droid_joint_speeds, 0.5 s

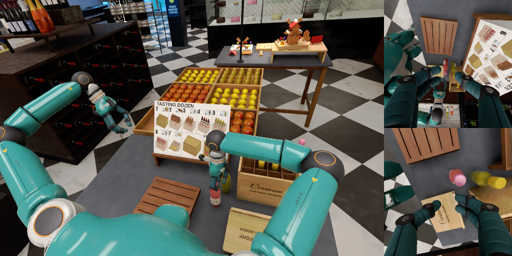R joints 95 51 -77 112 97 -86 95, 389 -90 224, -1 -1 -100, 97 -25 -1, 26, tips 0 -22 145, 12 21 146, -12 21 146. L joints 114 91 -90 87 -42 89 23, 435 316 427, 1 -49 -87, 100 1 1, 26, tips 0 22 146, 12 -21 147, -12 -21 147. Torso joints 485. Base. Camera -84 -209 902, 73 31 -61, 31 -94 -11

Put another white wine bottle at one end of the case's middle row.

[-0.01, -0.01, 0.00, -0.04, 0.00, 0.00, -0.03, 0.79, 0.000, 0.000, 0.000, 0.000, 0.000, 0.000, 0.000, 0.000, 0.000, -0.01, -0.03, -0.01, -0.04, 0.00, 0.00, -0.01, 0.79, 0.000, 0.000, 0.000, 0.000, 0.000, 0.000, 0.000, 0.000, 0.000, 0.000, 0.074, -0.003, -0.001]
